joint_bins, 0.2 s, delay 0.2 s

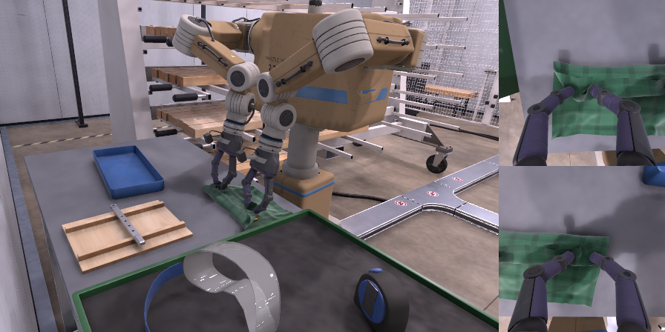R joints 94 -11 -116 102 -71 -15 -58, 324 -45 41, 25 -4 -97, -16 -99 0, 24, tips 0 -21 146, 0 20 147. L joints 96 7 -121 114 -61 -22 -85, 347 115 41, 26 -4 -97, -16 -99 0, 24, tips 0 21 146, 0 -20 147. Torso joints 575. Base. Camera 904 653 459, -66 -66 -37, -72 69 5

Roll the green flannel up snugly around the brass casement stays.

128 129 128 129 128 127 128 66 128 127 128 128 129 128 128 128 128 128 128 128 128 67 128 129 128 128 127 128 128 128 128 128
